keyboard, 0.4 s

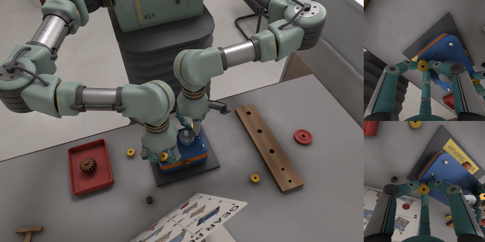R -82 671 374, 0 100 -1, 91 0 41, 19, tips 0 -19 146, 14 8 146, -14 10 146. L 4 671 474, -2 100 0, 15 0 -99, 17, tips 0 17 144, 15 -14 145, -12 -1 144. Base. Camera 763, -4 80 59, 100 5 0

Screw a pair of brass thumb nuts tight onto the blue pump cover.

R> a1 x13 thumb -1 -18 8 index 24 7 14 middle -14 24 13 L> d6 e2 l1 x12 thumb 1 16 8 index 14 -31 16 middle -27 7 13
